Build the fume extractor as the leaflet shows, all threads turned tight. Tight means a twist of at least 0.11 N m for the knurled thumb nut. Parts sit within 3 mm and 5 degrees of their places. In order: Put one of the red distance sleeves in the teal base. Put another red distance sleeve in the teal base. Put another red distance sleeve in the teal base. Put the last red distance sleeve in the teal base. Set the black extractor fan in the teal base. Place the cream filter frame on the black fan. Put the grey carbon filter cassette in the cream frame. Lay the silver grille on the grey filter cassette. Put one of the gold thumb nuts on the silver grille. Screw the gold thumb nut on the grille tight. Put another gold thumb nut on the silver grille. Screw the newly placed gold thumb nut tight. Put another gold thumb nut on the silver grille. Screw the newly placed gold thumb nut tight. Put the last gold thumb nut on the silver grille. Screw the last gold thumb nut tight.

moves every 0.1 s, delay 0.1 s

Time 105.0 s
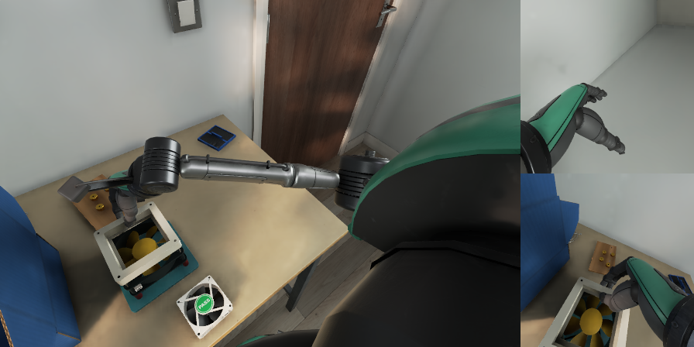C548 R435612317477594476436503577008t514533624i523556625m506557625r490543556l478542551e546583318 L353457236444486582577528557096t515512623i521394624m504394625r487393622l472396602e394553233 E461546

R500503499
R500502500t504525490i499488495
hold
hold
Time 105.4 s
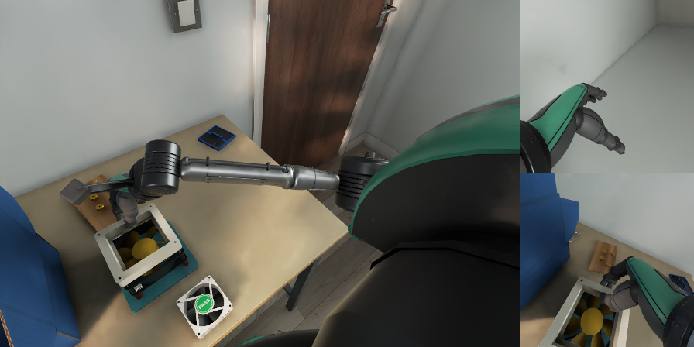C548 R434613317477594476436503577008t515533624i524556625m506557625r490543556l478542551e546583318 L353457236444486582577528557096t515512623i521394624m504394625r487393622l472396602e394553233 E461546

hold
hold
R500504500501500501500
R501509499
